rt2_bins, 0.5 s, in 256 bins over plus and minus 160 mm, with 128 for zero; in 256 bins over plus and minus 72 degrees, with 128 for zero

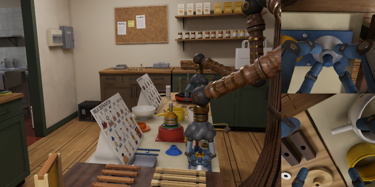R 400 -349 920, -1 0 -100, 93 36 -1, 148, tips 0 -84 179, 84 0 179, 0 84 179, -83 0 179. L 384 494 824, 0 0 -100, -72 69 0, 41, tips 0 30 179, 31 0 179, 0 -31 179, -31 0 179. Base. Camera 382 1612 1337, 22 -96 -19, -98 -22 -3

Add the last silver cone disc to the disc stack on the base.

0 128 128 128 128 128 128 61 128 128 128 128 128 128 128 128 128 128 128 128 128 128 128 128 128 128 234 128 124 127 126 128 127 128 130 127 131 128 127 128 128 128
